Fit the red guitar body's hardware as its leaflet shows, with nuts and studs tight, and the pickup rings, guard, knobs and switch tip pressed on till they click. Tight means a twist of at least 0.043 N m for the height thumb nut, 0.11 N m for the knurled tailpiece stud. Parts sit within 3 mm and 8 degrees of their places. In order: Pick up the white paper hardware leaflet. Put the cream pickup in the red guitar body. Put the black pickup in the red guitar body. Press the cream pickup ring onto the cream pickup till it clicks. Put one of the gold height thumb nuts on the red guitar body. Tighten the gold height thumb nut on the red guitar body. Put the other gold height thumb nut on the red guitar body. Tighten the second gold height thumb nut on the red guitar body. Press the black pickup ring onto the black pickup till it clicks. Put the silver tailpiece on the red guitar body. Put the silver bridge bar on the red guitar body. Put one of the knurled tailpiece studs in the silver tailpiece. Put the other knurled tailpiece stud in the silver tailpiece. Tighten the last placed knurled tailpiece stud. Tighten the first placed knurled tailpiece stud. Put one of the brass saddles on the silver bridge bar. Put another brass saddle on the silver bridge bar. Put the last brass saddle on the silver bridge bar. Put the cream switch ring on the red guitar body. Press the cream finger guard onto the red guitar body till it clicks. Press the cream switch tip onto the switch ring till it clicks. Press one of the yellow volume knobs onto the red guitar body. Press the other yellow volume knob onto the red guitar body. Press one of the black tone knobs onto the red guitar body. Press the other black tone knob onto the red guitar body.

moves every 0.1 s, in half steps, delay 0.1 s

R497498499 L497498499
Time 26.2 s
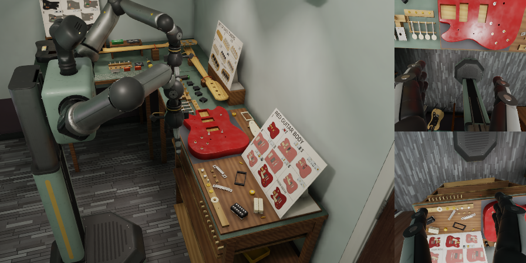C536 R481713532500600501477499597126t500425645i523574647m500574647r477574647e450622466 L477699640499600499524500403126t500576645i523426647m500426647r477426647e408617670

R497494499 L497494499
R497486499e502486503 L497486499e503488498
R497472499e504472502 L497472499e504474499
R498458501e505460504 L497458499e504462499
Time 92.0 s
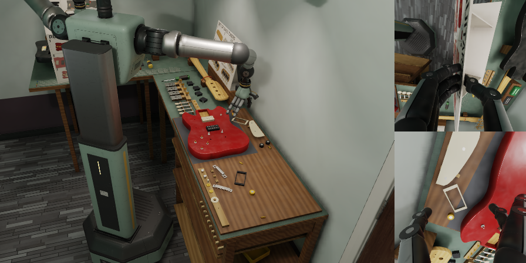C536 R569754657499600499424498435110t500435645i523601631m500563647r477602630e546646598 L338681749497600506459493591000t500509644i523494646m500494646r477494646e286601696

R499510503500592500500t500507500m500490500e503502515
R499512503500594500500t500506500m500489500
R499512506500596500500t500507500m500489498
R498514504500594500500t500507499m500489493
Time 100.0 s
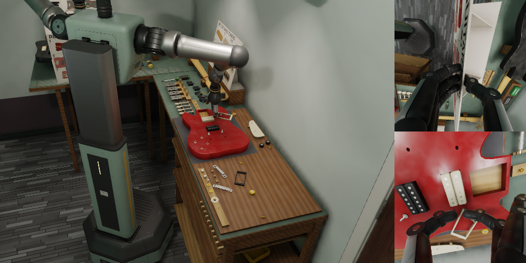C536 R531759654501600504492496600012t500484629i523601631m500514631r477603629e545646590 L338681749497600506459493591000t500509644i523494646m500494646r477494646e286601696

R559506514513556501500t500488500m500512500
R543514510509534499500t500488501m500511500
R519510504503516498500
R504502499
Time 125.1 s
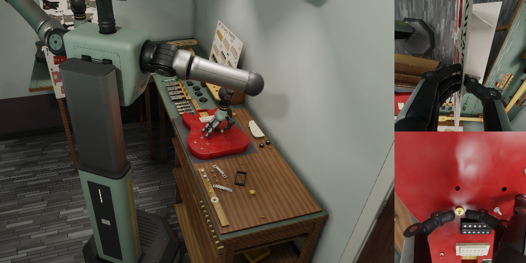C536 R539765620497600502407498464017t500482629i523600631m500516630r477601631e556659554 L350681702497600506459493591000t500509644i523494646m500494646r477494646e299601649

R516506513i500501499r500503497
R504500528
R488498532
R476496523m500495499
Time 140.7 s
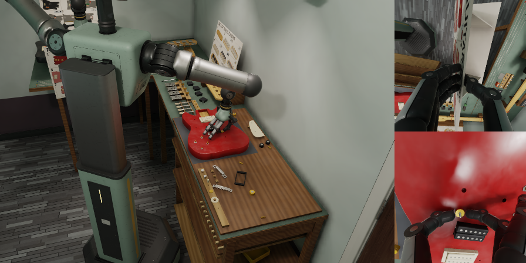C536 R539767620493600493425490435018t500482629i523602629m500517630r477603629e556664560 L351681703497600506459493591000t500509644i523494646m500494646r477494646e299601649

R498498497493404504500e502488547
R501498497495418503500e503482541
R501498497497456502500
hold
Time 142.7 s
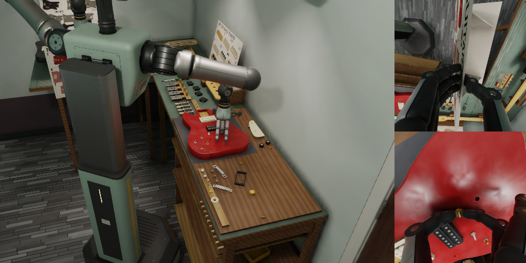C536 R539766620498599484488483402011t500483629i523599632m500512631r477599632e556661569 L351681702497600506459493591000t500509644i523494646m500494646r477494646e299601649

R499498498500508500500i500493505r500494505
R499498498500528500500i500493505r500493505
R499498498500540500500i500493504
R501498497500540500500i500493504
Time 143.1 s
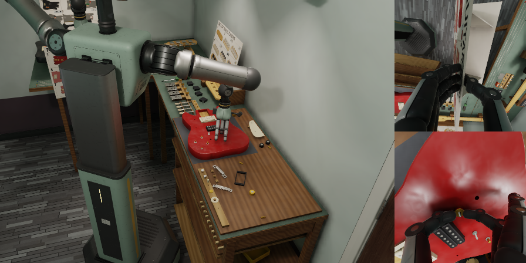C536 R539766620496599484479483404011t500484629i523591638m500512631r477592638e556661569 L351681702497600506459493591000t500509644i523494646m500494646r477494646e299601649

R501500497500530500500i500493504r500497502
R501500497502516499500i500493504r500496502
hold
R502498496500502500500
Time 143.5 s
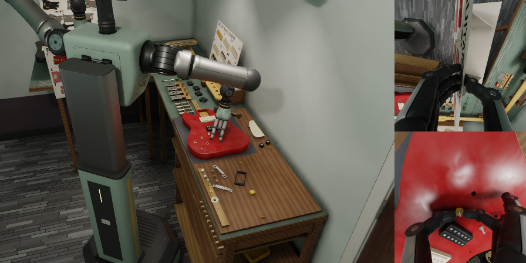C536 R539766620493599485459484410012t500484629i523583643m500513631r477587641e556662568 L350681702497600506459493591000t500509644i523494646m500494646r477494646e298601649

Rm500489493r500496502
hold
R501498497
Rr500497501
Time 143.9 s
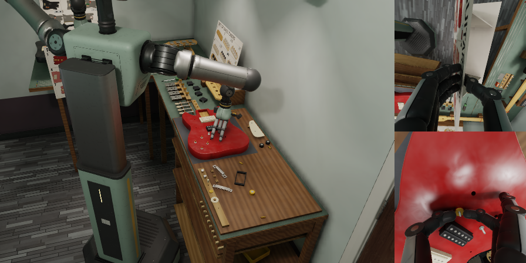C536 R539766620493599485458483411012t500484629i523580645m500512631r477583643e556662568 L350681702497600506459493591000t500509644i523494646m500494646r477494646e298601649

hold
Rr500497501
Rt500505498m500492495
Rt500501500m500498499r500501500
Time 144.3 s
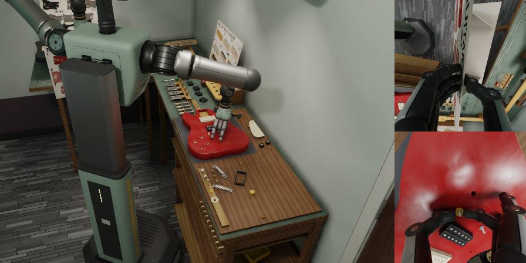C536 R539766620493599485458483411012t500484629i523580645m500512631r477579644e556662568 L350681702497600506459493591000t500509644i523494646m500494646r477494646e298601649

Rt500499500m500501500
hold
R501500497t500499500m500501500
Rt500498500m500502500
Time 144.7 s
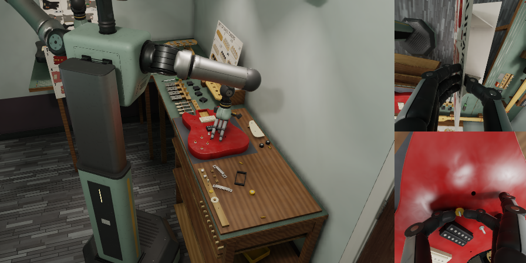C536 R539766620493599485458483411013t500483629i523580645m500513631r477580644e556661567 L350681702497600506459493591000t500509644i523494646m500494646r477494646e298601649

Rt500496500m500504500
Rt500495500
Rt500497500i500504498m500504500r500504498
Rt500501500i500513492m500502500r500512493
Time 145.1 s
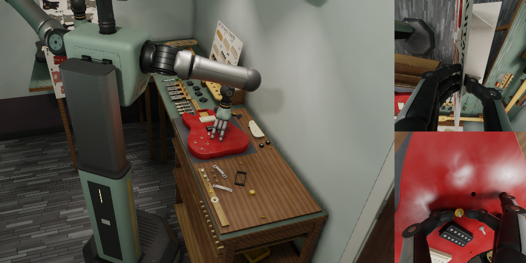C536 R539766620493599485458483411020t500479629i523580645m500517631r477581644e556662567 L351681702497600506459493591000t500509644i523494646m500494646r477494646e299601649

R499496498i500517489r500514492
R501490497i500515489r500513491
R502484496i500511492r500510492
R501472497r500508493
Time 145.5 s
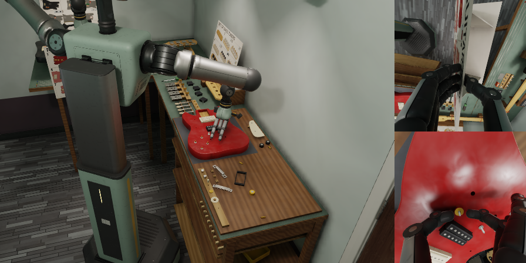C536 R539766620493599485458483411021t500480629i523595635m500518631r477594636e556661567 L351681702497600506459493591000t500509644i523494646m500494646r477494646e299601649

R498464487500502500500i500504497e506476491
R490468449502512499500r500503497e509462456
R482476411503522498500
R478486386505526497500
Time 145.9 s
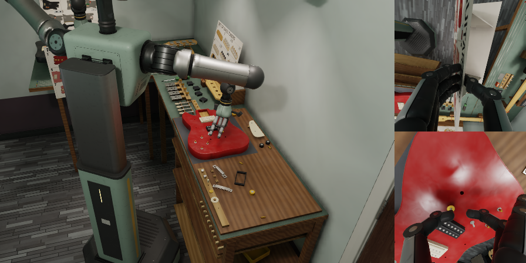C536 R539760616493599486455484412020t500480629i523602630m500518631r477601630e558656562 L351681703497600506459493591000t500509644i523494646m500494646r477494646e298601649

R477494377505528497500
R475500378506530498500r500501500
R474500381506530498500
R475498378503530498500
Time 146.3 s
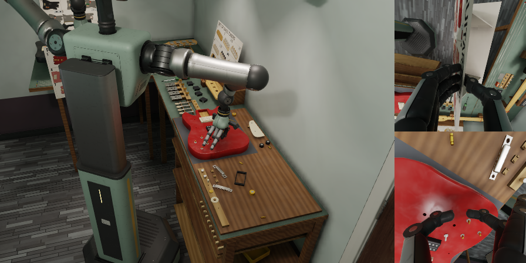C536 R534758591493599491437489423020t500480629i523602630m500518631r477603629e556645539 L351681702497600506459493591000t500509644i523494646m500494646r477494646e298601649

R474498381503530498500
R473498379505530497500
R474498381505528497500
R476500382502528496500e459438448
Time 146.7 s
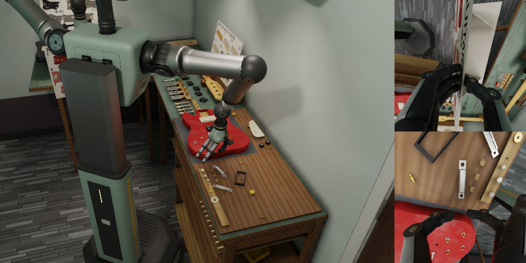C536 R528758562495600496419493441020t500480629i523602630m500518631r477603629e549628522 L351681702497600506459493591000t500509644i523494646m500494646r477494646e299601649

R476500382502530496500
R476500382504530495500
R474502381504530495500
R478516390504528495500e479486475
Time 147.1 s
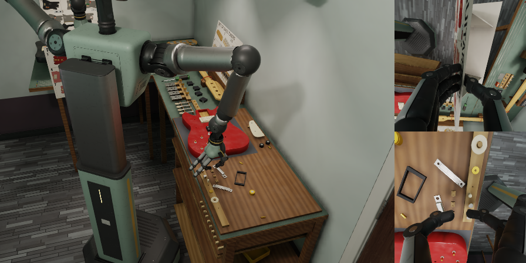C536 R523758538497600498409497458020t500480629i523602629m500518631r477603629e541616513 L351681702497600506459493591000t500509644i523494646m500494646r477494646e299601649

R480532401502526496500e505518497
R488552438e540554531
R496558479500504500500e551572548
R498540497500502500500e535550535
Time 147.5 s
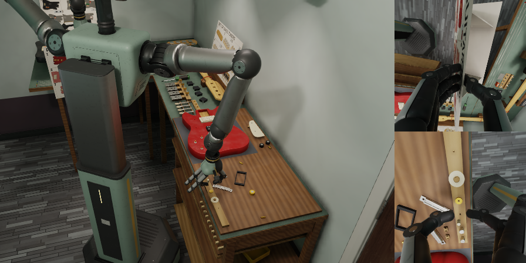C536 R520766518500600500404500473020t500480629i523602629m500518631r477603629e542619513 L350681702497600506459493591000t500509644i523494646m500494646r477494646e299601649

hold
hold
hold
hold
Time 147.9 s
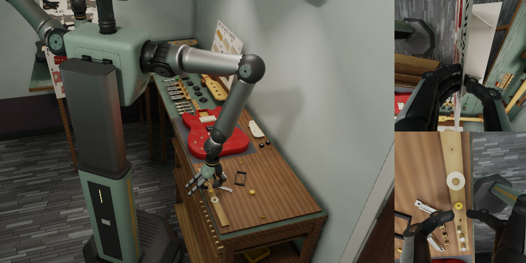C536 R520770519500600500403500474020t500480629i523602629m500518631r477603629e546626518 L351681702497600506459493591000t500509644i523494646m500494646r477494646e299601649

hold
R501500502
hold
hold
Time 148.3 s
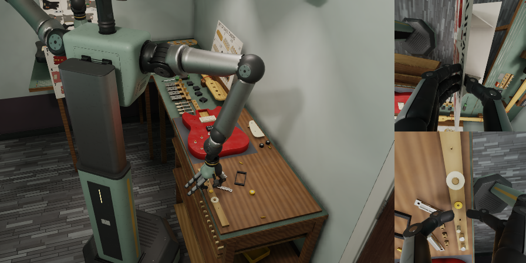C536 R520770519500600500403500474020t500480629i523602629m500518631r477603629e546625518 L351681702497600506459493591000t500509644i523494646m500494646r477494646e299601649

R496500498
hold
R499500498
R502502496
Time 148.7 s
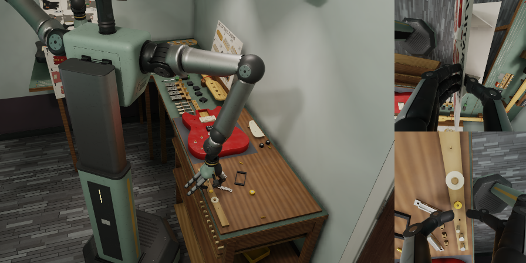C536 R519770519500600500403500474020t500480629i523602629m500518631r477603629e546626518 L350681702497600506459493591000t500509644i523494646m500494646r477494646e299601649

R506504491
R505506490e509510513
R501510494e512516518
R499512498e511520517
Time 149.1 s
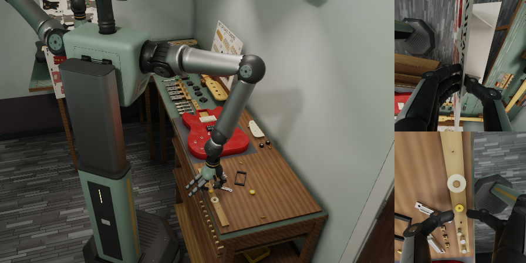C536 R520771518500600500403500474020t500480629i523602629m500518631r477603629e547627519 L351681702497600506459493591000t500509644i523494646m500494646r477494646e299601649

R499514498e510522515
R499514498e511522517
R499512498
hold
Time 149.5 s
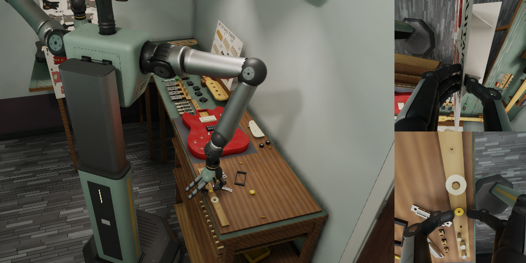C536 R520774518500600500403500474020t500480629i523602629m500518631r477603629e550631523 L351681702497600506459493591000t500509644i523494646m500494646r477494646e299601649

R499502498 Lt500479489m500514493
R499500498
hold
Rm500499500
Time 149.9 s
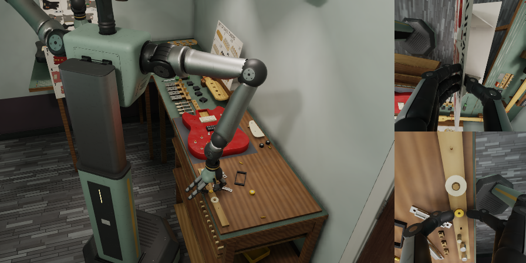C536 R521774518500600500403500474020t500480629i523602629m500518631r477603629e550632523 L351681702497600506459493591000t500509644i523494646m500494646r477494646e299601649

Rt500504500m500496500
Rt500505500m500494500
Rm500494500
Rt500499500m500494500
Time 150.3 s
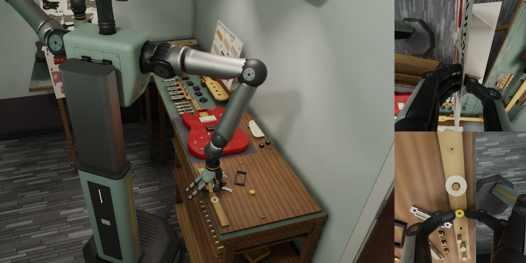C536 R521774518500600500403500474014t500483629i523602629m500514631r477603629e550632523 L351681702497600506459493591000t500509644i523494646m500494646r477494646e299601649

Rt500500499m500498498
Rt500502498i500498502m500495497r500497502
Rt500504498i500494505m500496497r500494505
Rt500504498i500492506m500495498r500494505
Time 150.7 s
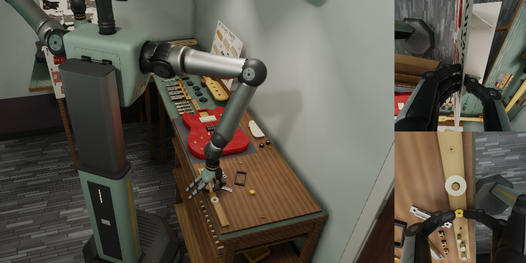C536 R520774518500600500403500474012t500483629i523601630m500512631r477601631e550632523 L350681702497600506459493591000t500509644i523494646m500494646r477494646e299601649

Ri500493505r500494505
R499498498i500494505r500494505
R499494498i500493504r500493505
R499490498
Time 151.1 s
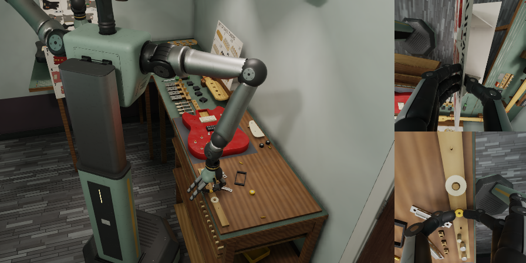C536 R520774518500600500403500474012t500483629i523593637m500512631r477594637e550632523 L351681702497600506459493591000t500509644i523494646m500494646r477494646e299601649

R499484498i500496503r500498501
R499476498i500494503r500498501e496474498
R499450503i500495503r500497502
R501412509i500498501r500496502
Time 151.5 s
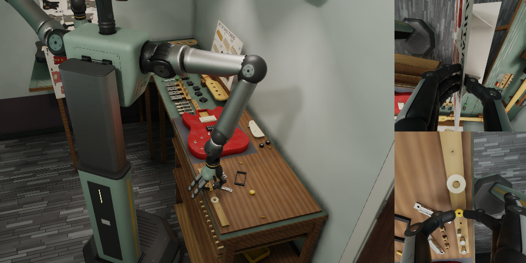C536 R520770518500600500403500474012t500483629i523585642m500512631r477589640e549628522 L351681702497600506459493591000t500509644i523494646m500494646r477494646e299601649

R500412540i500498501
R497442583500504500500
R499472615500506500500i500498501r500497502
R503490625500506500500
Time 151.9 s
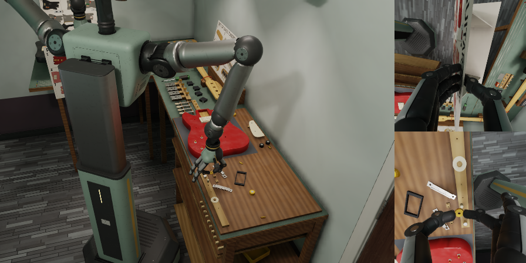C536 R520755527500600500403500475012t500483629i523583643m500512631r477585641e543610520 L350681702497600506459493591000t500509644i523494646m500494646r477494646e299601649

R503498622500506500500
R502500620500506500500e526556514
R502500623502506499500r500500499
R502498623502506499500
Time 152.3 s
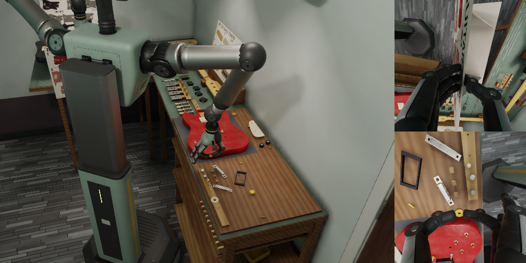C536 R521754558500600500402500481012t500483629i523582643m500512631r477583643e547617523 L351681702497600506459493591000t500509644i523494646m500494646r477494646e299601649

R501498621500506500500r500500499
R501500626500506500500
R503500625499506498500
R503500622499506498500
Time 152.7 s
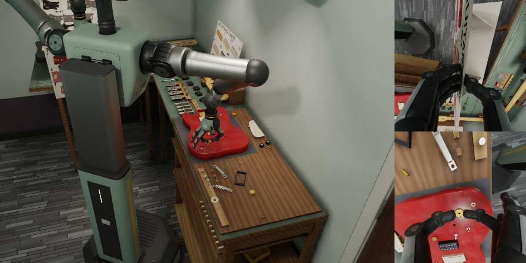C536 R521754586500600501401500485012t500483629i523582643m500512631r477582642e554636532 L351681702497600506459493591000t500509644i523494646m500494646r477494646e299601649

R502500623500508500500
R499502620500508500500e504582600
R500516598499506498500
R500536562
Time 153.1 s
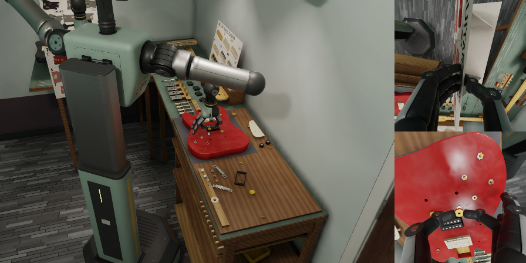C536 R521755613499600501400500490012t500483629i523582643m500512631r477582642e557657551 L351681702497600506459493591000t500509644i523494646m500494646r477494646e299601649

R499538527
R499518506
hold
hold
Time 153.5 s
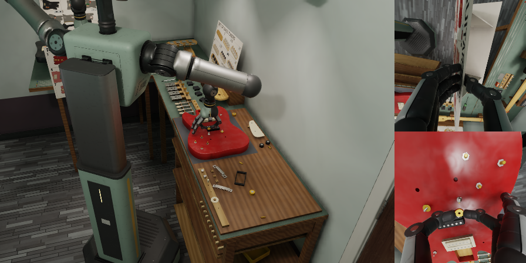C536 R521761619500600500400500491012t500483629i523582643m500512631r477582642e555664560 L350681702497600506459493591000t500509644i523494646m500494646r477494646e298601649

hold
hold
R501498497
R500498493503500501500
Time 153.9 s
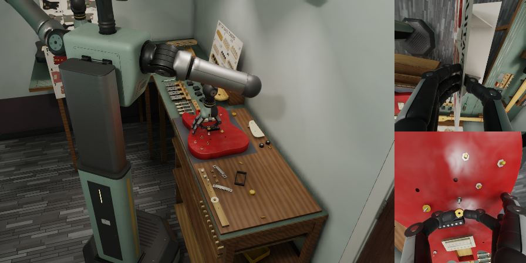C536 R521761619500600500400500491012t500483629i523582643m500512631r477582642e555664560 L350681702497600506459493591000t500509644i523494646m500494646r477494646e299601649

R500500488506500501500
R499500484
R499500484503500501500
R500502488504500499500
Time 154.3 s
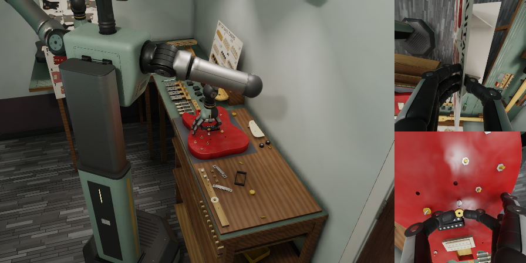C536 R521761617500600502400500491012t500483629i523582643m500512631r477582642e556663557 L350681702497600506459493591000t500509644i523494646m500494646r477494646e299601649

R500502488504500499500
R499504491
R499506496501500502500
R501508497
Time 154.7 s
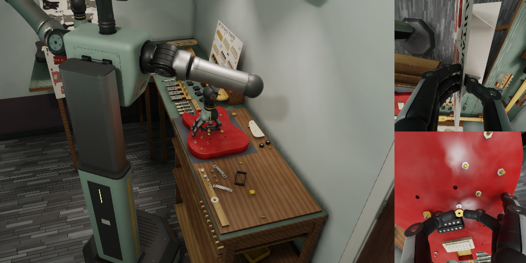C536 R521762615500600504400500491012t500483629i523582643m500512631r477582642e556661554 L350681702497600506459493591000t500509644i523494646m500494646r477494646e299601649

R501510497
R499510498
R499508498
hold
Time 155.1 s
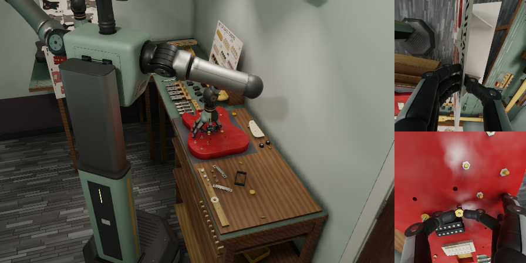C536 R521764615500600504400500491012t500483629i523582643m500512631r477582642e556662554 L351681702497600506459493591000t500509644i523494646m500494646r477494646e299601649

hold
Rm500496498r500500501
Rt500501499m500498499
Rt500499500m500501500r500499500
Rr500499500
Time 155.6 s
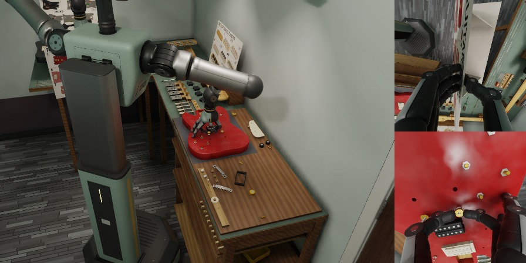C536 R521764615499600504400500491012t500483629i523582643m500512631r477583643e556662554 L351681702497600506459493591000t500509644i523494646m500494646r477494646e299601649

Rt500499500
Rt500498500m500502500
Rt500497500m500503500
Rt500498500
Rt500499500
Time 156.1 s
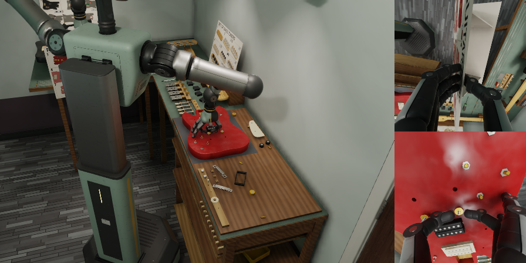C536 R521764615499600504400500491016t500481629i523582643m500514631r477582643e556662554 L350681702497600506459493591000t500509644i523494646m500494646r477494646e299601649

Rt500501500
R499502496
R501506487496500505500
R504514476490500511500
R513512487492500510500
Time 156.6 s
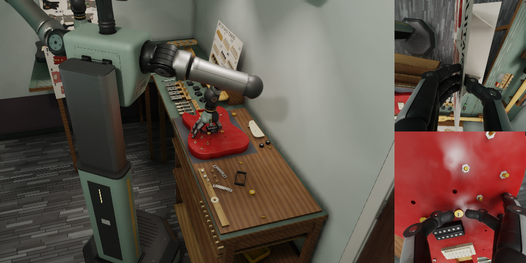C536 R521765614496600502400497491017t500481629i523583643m500516631r477582643e556662553 L350681702497600506459493591000t500509644i523494646m500494646r477494646e299601649

R523508506
R515502523r500499500
R499500534
R484500530i500496502m500496499
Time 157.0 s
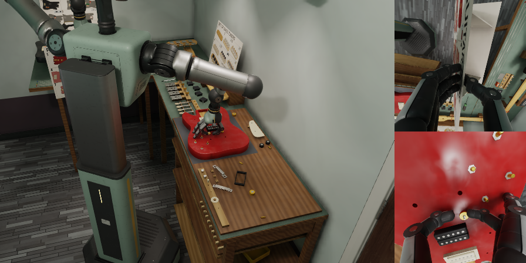C536 R523767615492600499401492491021t500481629i523584642m500520632r477583642e556662554 L350681702497600506459493591000t500509644i523494646m500494646r477494646e299601649

R474498512 Lt500478488i500514493
R473498489r500499501
R482498469
R498500461
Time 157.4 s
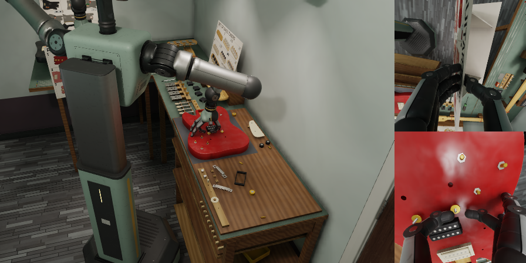C536 R519766617493600500401493491019t500479629i523582643m500516631r477582642e555665557 L351681703497600506459493591000t500509644i523494646m500494646r477494646e299601649

R513504461m500501500
R522506486
R527504511
R517502530r500499500
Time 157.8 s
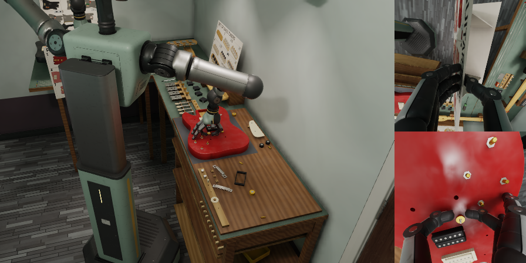C536 R522767612492600499401492491018t500481629i523584642m500516631r477583642e556662553 L350681702497600506459493591000t500509644i523494646m500494646r477494646e298601649

R501500538i500496502
R484500530m500497500
R472500509i500496502m500495499
R472498487m500498499
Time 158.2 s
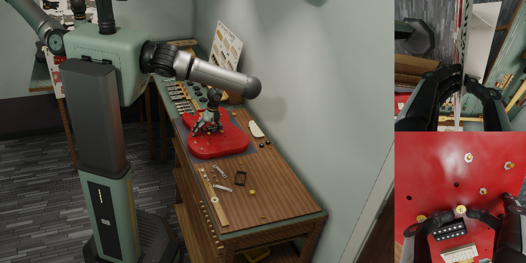C536 R521767618492600499401492491018t500481629i523582643m500517631r477582642e555665557 L351681703497600506459493591000t500509644i523494646m500494646r477494646e299601649

R482498469
R498502461
R513506461i500499501
R522506483t500504499
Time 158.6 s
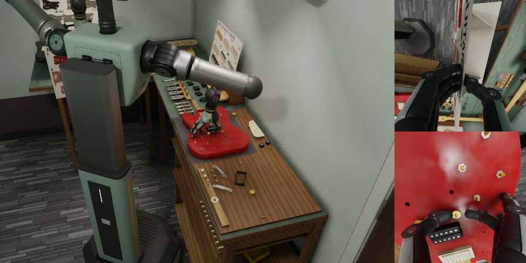C536 R520766613493600499401493491020t500478629i523581644m500516631r477582642e556663555 L351681703497600506459493591000t500509644i523494646m500494646r477494646e298601649

R528504510i500498501
R517502530t500501500i500496502
R500500536r500499501
R485500531
